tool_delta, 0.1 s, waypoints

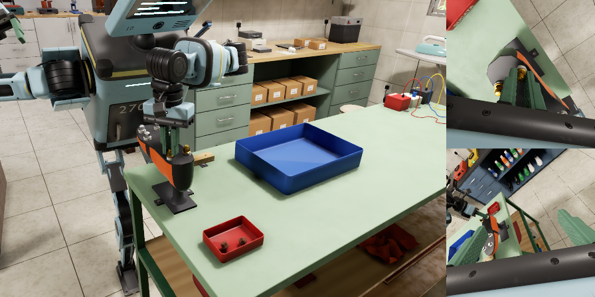R -558 172 851, 52 51 -68, -85 40 -34, 110. L -116 377 729, 0 100 -1, -95 1 30, 13. Base. Camera 1354, 2 45 89, 100 -4 0

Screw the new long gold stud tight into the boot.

R500500500 L500500500500500535487 B500500500
